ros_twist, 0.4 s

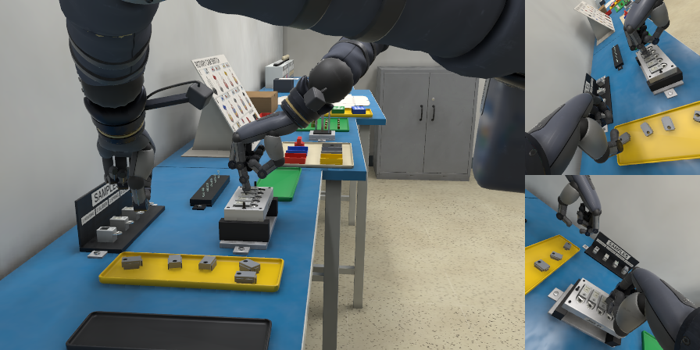R 494 -32 83, 15 9 -98, 93 33 17, 0, tips 21 44 80, 17 48 124, 6 43 74, -10 40 66, -22 39 60. L 556 167 91, 0 0 -100, -56 83 0, 10, tips 18 -29 107, 17 -65 108, 6 -44 74, -10 -41 66, -21 -39 59. Base. Camera 73 739 331, 44 -86 -26, -89 -45 -1

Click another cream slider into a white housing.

right_twist: {linear: {x: -0.002, y: 0.003, z: -0.044}, angular: {x: 0.00, y: 0.00, z: 0.00}}
right_gripper: {position: 0.000}
right_thumb: {thumb_x: 0.000, thumb_y: 0.000, thumb_z: 0.000}
right_index: {index_x: -0.002, index_y: 0.005, index_z: 0.002}
right_middle: {middle_x: 0.000, middle_y: 0.000, middle_z: 0.000}
right_ring: {ring_x: 0.000, ring_y: 0.000, ring_z: 0.000}
right_little: {little_x: 0.000, little_y: 0.000, little_z: 0.000}
left_twist: {linear: {x: 0.000, y: 0.000, z: 0.000}, angular: {x: 0.00, y: 0.00, z: 0.00}}
left_gripper: {position: 0.011}
left_thumb: {thumb_x: 0.000, thumb_y: 0.000, thumb_z: 0.000}
left_index: {index_x: 0.000, index_y: 0.000, index_z: 0.000}
left_middle: {middle_x: 0.000, middle_y: 0.000, middle_z: 0.000}
left_ring: {ring_x: 0.000, ring_y: 0.000, ring_z: 0.000}
left_little: {little_x: 0.000, little_y: 0.000, little_z: 0.000}
cmd_vel: {linear: {x: 0.000, y: 0.000}, angular: {z: 0.000}}
